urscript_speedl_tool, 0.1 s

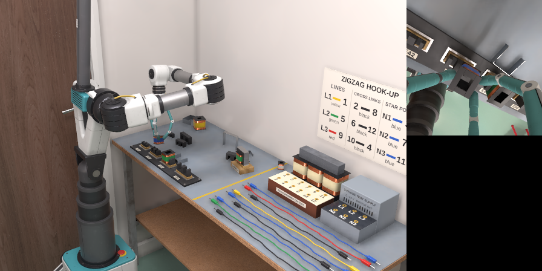R -195 932 2010, 2 97 -25, 65 -20 -73, 33, tips 0 -39 200, 13 7 199, -13 7 199. Base. Camera 1837, 0 42 91, 100 0 0

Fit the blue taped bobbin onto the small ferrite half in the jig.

speedl(in_tool([-0.006, -0.020, 0.022, -0.04, 0.00, 0.11]), a=5)
rq_move(229)
set_thumb([0.000, 0.000, 0.000])
set_index([0.000, 0.000, 0.000])
set_middle([0.000, 0.000, 0.000])
set_base([0.000, 0.000, 0.00])
